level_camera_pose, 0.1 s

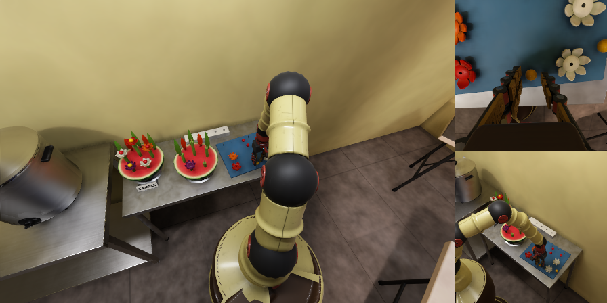R 181 935 624, 0 100 0, 95 0 30, 34. Camera 983, 0 80 59, 100 0 0
R545734406500600500595500530034

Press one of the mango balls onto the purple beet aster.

R545736406500600501595500530034
